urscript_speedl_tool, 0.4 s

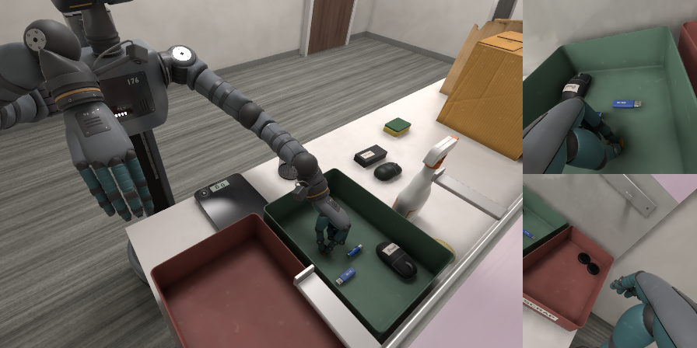R -211 324 318, 0 100 0, 59 0 -81, 96, tips 15 -12 123, 21 106 124, 4 106 125, -13 107 122, -28 104 102. L 172 613 380, -14 94 -32, -92 0 40, 0, tips 15 -37 125, 17 -53 126, 6 -44 74, -10 -40 66, -21 -39 60. Camera 634, 1 68 73, 100 -1 0

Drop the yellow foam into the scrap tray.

speedl(in_tool([0.000, 0.000, 0.000, 0.00, 0.00, 0.00]), a=5) # right
rq_move(0) # right
set_thumb([0.000, 0.000, 0.000]) # right
set_index([0.000, 0.000, 0.000]) # right
set_middle([0.000, 0.000, 0.000]) # right
set_ring([0.000, 0.000, 0.000]) # right
set_little([0.000, 0.000, 0.000]) # right
speedl(in_tool([0.022, 0.002, -0.059, 0.00, 0.00, 0.00]), a=5) # left
rq_move(255) # left
set_thumb([0.000, -0.005, -0.001]) # left
set_index([0.001, 0.004, -0.002]) # left
set_middle([0.000, 0.000, -0.009]) # left
set_ring([0.000, 0.000, -0.007]) # left
set_little([0.002, -0.001, -0.007]) # left
